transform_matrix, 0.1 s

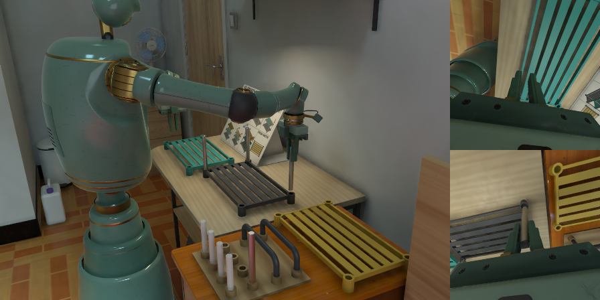R 556 -318 173, -5 -1 -100, -7 -100 1, 15. L 356 281 155, 1 -1 -100, 100 -8 1, 14. Base. Camera -236 -1413 714, 41 84 -35, 89 -46 -5
right matrix: 0.996 -0.072 -0.049 0.556 -0.072 -0.997 -0.010 -0.318 -0.048 0.014 -0.999 0.173; gripper: 0.015
left matrix: 0.081 0.997 0.008 0.356 0.997 -0.081 -0.006 0.281 -0.005 0.008 -1.000 0.155; gripper: 0.014
base: 0.000 0.000 0.000

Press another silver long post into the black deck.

right matrix: 0.996 -0.072 -0.048 0.559 -0.072 -0.997 -0.012 -0.318 -0.047 0.015 -0.999 0.164; gripper: 0.000
